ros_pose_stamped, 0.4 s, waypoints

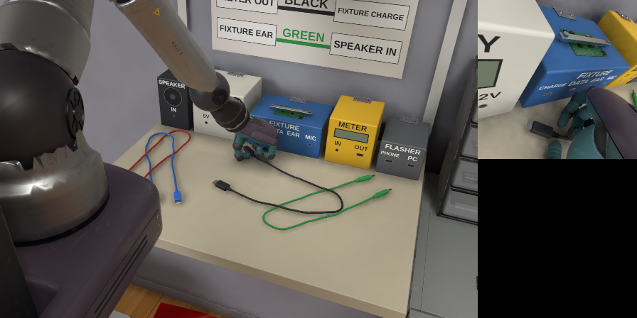R 601 -101 -5, 9 6 -99, 61 -79 0, 9, tips 18 30 106, 18 65 107, 6 43 74, -10 40 66, -21 39 60. Base. Camera -256 -306 579, 80 23 -55, 28 -96 1
pose: {position: {x: 0.6015, y: -0.1007, z: -0.0047}, orientation: {x: -0.946, y: -0.320, z: -0.051, w: 0.016}}
gripper: {position: 0.0092}
thumb: {thumb_x: 0.0176, thumb_y: 0.0297, thumb_z: 0.1061}
index: {index_x: 0.0177, index_y: 0.0646, index_z: 0.1075}
middle: {middle_x: 0.0065, middle_y: 0.0432, middle_z: 0.0738}
ring: {ring_x: -0.0096, ring_y: 0.0403, ring_z: 0.0660}
little: {little_x: -0.0211, little_y: 0.0388, little_z: 0.0598}
base: {forward: 0.0000, left: 0.0000, turn_left: 0.000}

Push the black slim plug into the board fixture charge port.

pose: {position: {x: 0.6014, y: -0.1002, z: -0.0062}, orientation: {x: -0.946, y: -0.319, z: -0.051, w: 0.017}}
gripper: {position: 0.0009}
thumb: {thumb_x: 0.0176, thumb_y: 0.0347, thumb_z: 0.1062}
index: {index_x: 0.0189, index_y: 0.0564, index_z: 0.1075}
middle: {middle_x: 0.0065, middle_y: 0.0436, middle_z: 0.0733}
ring: {ring_x: -0.0097, ring_y: 0.0404, ring_z: 0.0657}
little: {little_x: -0.0213, little_y: 0.0392, little_z: 0.0593}
